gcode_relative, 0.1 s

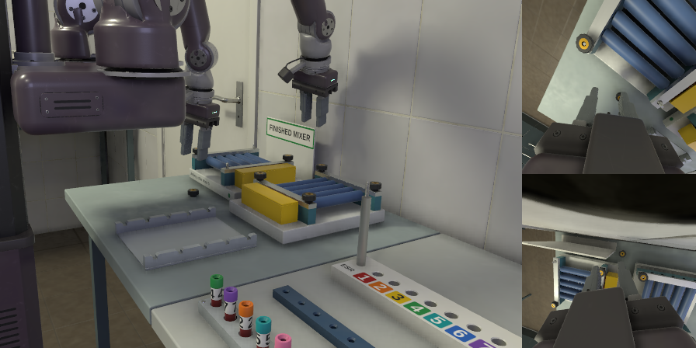R 546 42 179, 21 24 -95, 32 -93 -16, 33. L 288 162 95, -3 13 -99, 45 -89 -13, 39. Base. Camera -159 -872 339, 51 82 -25, 86 -52 3

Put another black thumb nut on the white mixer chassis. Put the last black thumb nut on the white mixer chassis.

T1 G91 G1 X2.9 Y-3.1 Z1.3 A-1.0 B-2.7 C7.6 S32.6
T2 G91 G1 X-4.4 Y-8.2 Z-3.6 A-1.3 B-1.0 C10.1 S39.5
